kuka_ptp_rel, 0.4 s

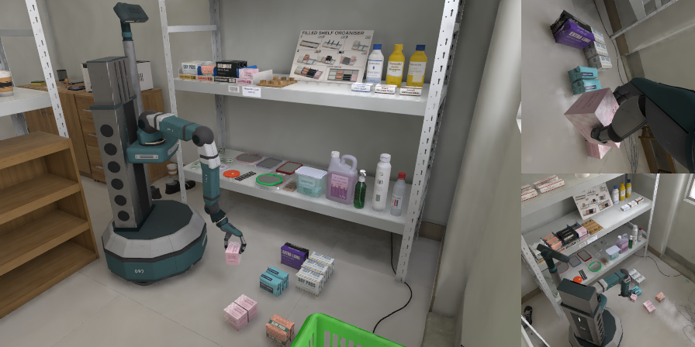R joints 30 88 95 -44 -31, 481 -250 228, -4 -34 -94, 100 -10 0, 52, tips 16 13 125, 21 80 125, 4 79 126. Torso joints 324. Base. Camera 683 -1653 1253, -4 92 -40, 100 4 -1

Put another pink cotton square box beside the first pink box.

PTP_REL {A1 -0.01, A2 -0.16, A3 0.18, A4 -0.02, A5 0.01}
GRIP(47.9)
SET_torso({t1 26.2})
